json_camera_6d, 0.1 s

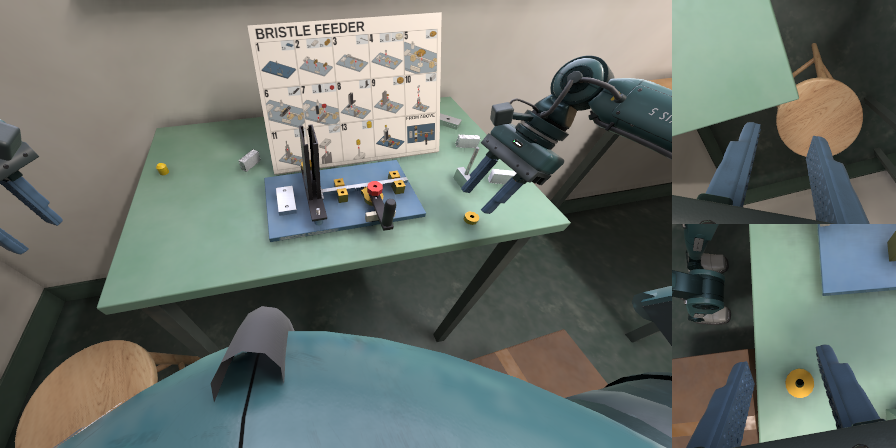R 262 -50 533, -41 70 58, -35 -71 61, 47. L -371 6 355, 0 64 77, -32 73 -61, 36. Base. Head -12 50. Camera 1257, 0 -64 -77
{"right": {"position": [0.262, -0.050, 0.533], "rotation": [-0.843, -0.046, -0.535, -0.349, -0.711, 0.611], "gripper": 0.047}, "left": {"position": [-0.371, 0.006, 0.355], "rotation": [0.948, 0.241, -0.207, -0.318, 0.727, -0.609], "gripper": 0.036}, "base": [0.000, 0.000, 0.000], "head": [-0.210, 0.871]}

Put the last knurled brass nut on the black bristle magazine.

{"right": {"position": [0.273, -0.040, 0.555], "rotation": [-0.757, -0.045, -0.652, -0.455, -0.680, 0.575], "gripper": 0.047}, "left": {"position": [-0.371, 0.006, 0.355], "rotation": [0.948, 0.242, -0.207, -0.318, 0.727, -0.609], "gripper": 0.036}, "base": [0.000, 0.000, 0.000], "head": [-0.210, 0.871]}
